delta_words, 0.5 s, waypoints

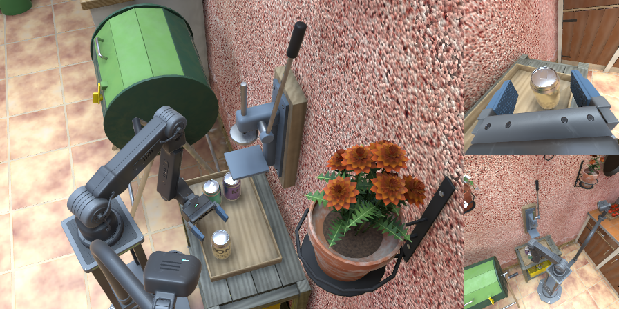R -96 1459 753, 67 21 -71, -73 -3 -69, 94. Camera 1593, -2 81 58, 100 2 0

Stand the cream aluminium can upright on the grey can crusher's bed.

R right 30 down 50 near 36 tipnear 1 cw 1 tipright 3
